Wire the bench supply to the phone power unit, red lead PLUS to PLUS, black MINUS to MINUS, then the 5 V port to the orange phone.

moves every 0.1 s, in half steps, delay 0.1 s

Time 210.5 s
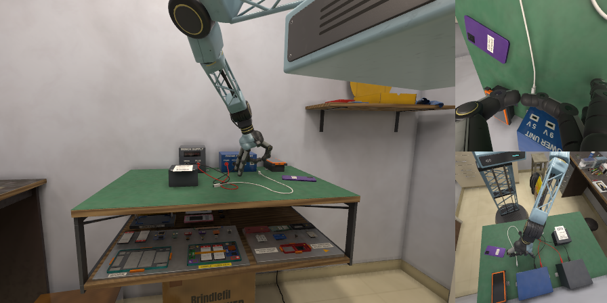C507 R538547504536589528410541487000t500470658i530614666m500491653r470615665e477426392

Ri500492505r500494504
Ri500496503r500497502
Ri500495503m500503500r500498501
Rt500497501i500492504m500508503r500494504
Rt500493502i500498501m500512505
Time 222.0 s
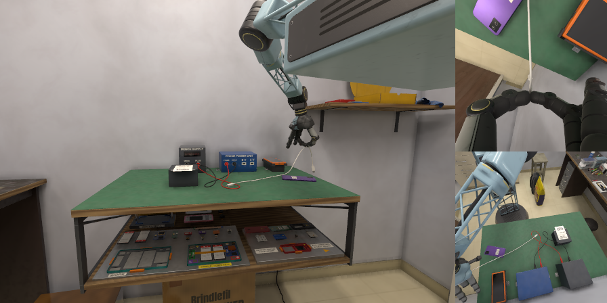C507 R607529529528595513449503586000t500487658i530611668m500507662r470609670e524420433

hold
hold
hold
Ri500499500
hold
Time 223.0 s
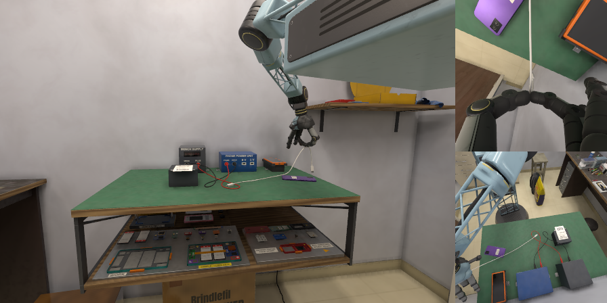C507 R608529527528595513450503586000t500487658i530606671m500507662r470609670e523418432

R522494417507506504500e484436478
R526492399509506504500i500498501e487424475
R529494394509506504500i500499500e495420474
R529494392509506506500i500499500e505420477
R529494394509508506500t500504498i500498501m500492495r500502498e516424481
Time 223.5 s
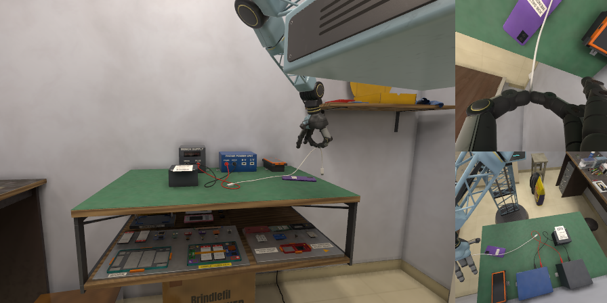C507 R614527502525595521454493589000t500487658i530603672m500507662r470609670e521399426

R529494394507508506500t500503498i500496502m500493495r500501499
R527494393507506504500i500497501m500493496r500502498
R517494399509500506500t500504498m500492495e516448483
R494496413509488508500t500503498i500501500m500493496e496472483
R466496438508474510500t500504498i500501500m500492495r500506496e485486484
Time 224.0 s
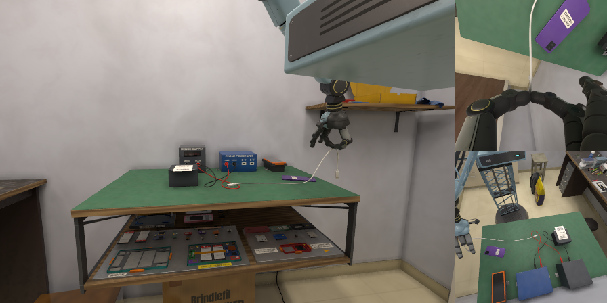C507 R618526476519594529455482588000t500487658i530600674m500507662r470605672e525384421

R450498467506466509500i500498501r500505497e483492486
R443500488504464509500t500505497i500496502m500490494r500504497
R441502498505464507500t500506497i500496502m500489493
R439500499505462507500i500497501
R437500497504462509500t500506496i500497501m500488492r500496502
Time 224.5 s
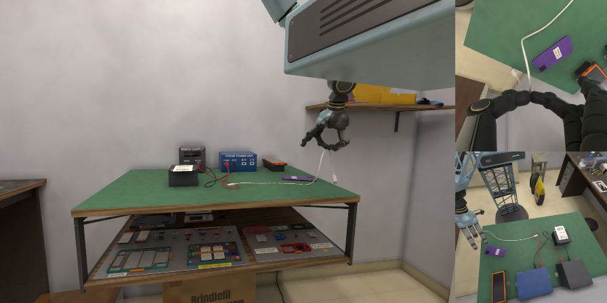C507 R605525472504593537434475571000t500487658i530597675m500506662r470608670e521382419

R439498497504462509500r500494504e495500497
R441500500504462509500r500493504e492504498
R439500499504464509500e496504499
R438500501504464509500r500498501
R437500507504462509500r500498501
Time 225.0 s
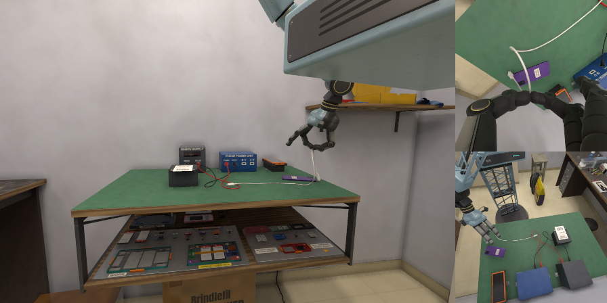C507 R588525471485591538416467544000t500488658i530595676m500507662r470601674e519383417

R435502519504462509500r500498501
R432502532502464511500
R431502547500466510500e504514511
R433502557498466508500r500498500e501520513
R434504561498468508500t500506497m500489493e505522515
